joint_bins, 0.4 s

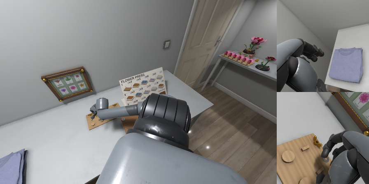R joints 0 45 -24 92 14 -46 48, 536 -399 64, -1 -2 -100, 97 -26 -1, 19, tips 17 21 108, 26 71 109, 6 44 75, -13 40 66. L joints 67 74 -29 132 78 -101 68, 497 162 578, 0 0 -100, -100 0 0, 96, tips 17 13 122, 29 -106 123, 6 -107 125, -18 -107 121. Torso joints 814. Base. Head -70 45. Camera 79 -77 772, 25 -67 -70, -94 -35 0

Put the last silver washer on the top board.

182 143 95 60 225 174 34 53 128 128 128 128 128 128 128 128 128 128 128 128 128 129 129 128 128 128 128 255 128 128 128 128 128 128 128 128 128 128 128 128 128 128 128 128 128 128
